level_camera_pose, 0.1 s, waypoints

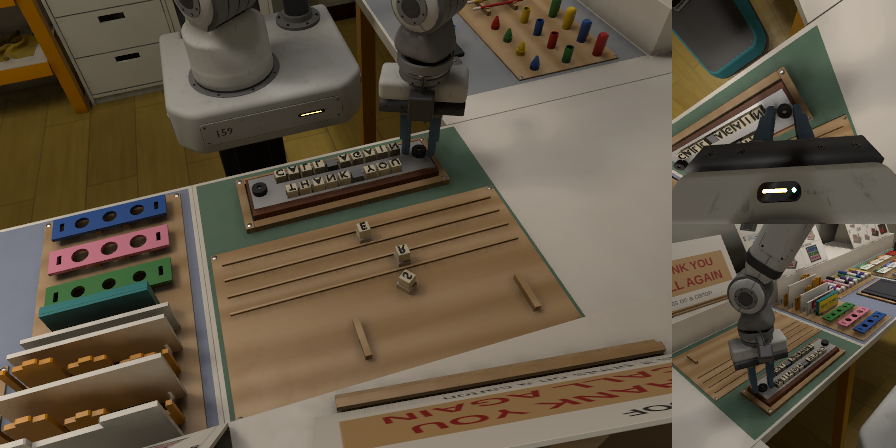R 89 506 584, 0 100 0, 98 0 -18, 25. Camera 1349, -5 75 66, 100 6 0
R522627396500600500598500482025

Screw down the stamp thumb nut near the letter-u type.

R522626396500600500599500511025
